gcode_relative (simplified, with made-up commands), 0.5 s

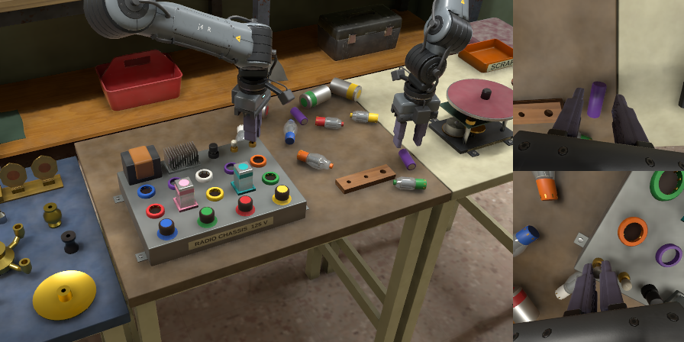R 138 7 87, 0 0 -100, 67 -74 0, 11. L 270 357 57, 0 0 -100, 24 97 0, 40. Base. Camera 1132 -442 880, -70 32 -64, 41 91 2

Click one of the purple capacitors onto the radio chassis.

T1 G91 G1 X-0.4 Y-0.2 Z-5.7 A-0.1 B0.0 C-6.0 S0.4
T2 G91 G1 X0.0 Y0.3 Z-4.0
